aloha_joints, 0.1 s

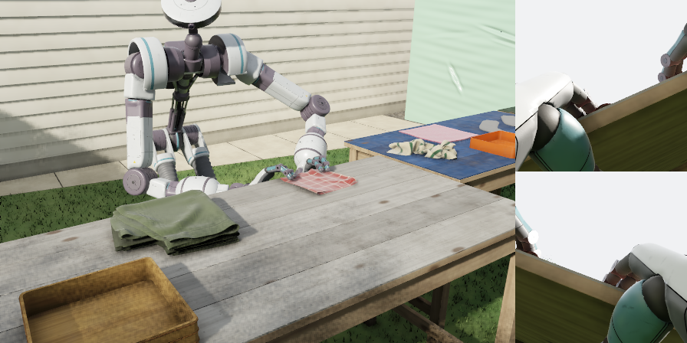R joints 39 12 -40 95 48 34 -40, 730 88 776, 93 33 -13, 12 4 99, 75, tips 21 10 153, 30 105 154, 6 106 155. L joints 59 56 -72 100 81 65 -33, 724 241 772, 96 -25 -14, -14 4 -99, 75, tips 21 -10 153, 30 -105 155, 6 -105 155. Torso joints 370. Base. Camera 2004 -803 1383, -81 48 -33, 52 86 -2
[1.038, 0.980, -1.259, 1.743, 1.417, 1.134, -0.577, 0.63, 0.021, -0.010, 0.153, 0.030, -0.105, 0.155, 0.006, -0.105, 0.155, 0.686, 0.215, -0.703, 1.651, 0.836, 0.585, -0.691, 0.63, 0.021, 0.010, 0.153, 0.030, 0.105, 0.154, 0.006, 0.106, 0.155, 0.370, 0.000, 0.000, 0.000]

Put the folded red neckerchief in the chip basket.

[1.038, 0.978, -1.260, 1.739, 1.417, 1.133, -0.575, 0.63, 0.021, -0.010, 0.154, 0.030, -0.106, 0.155, 0.005, -0.106, 0.155, 0.694, 0.223, -0.718, 1.644, 0.854, 0.599, -0.699, 0.63, 0.021, 0.010, 0.153, 0.030, 0.105, 0.154, 0.006, 0.106, 0.155, 0.370, 0.000, 0.000, 0.000]
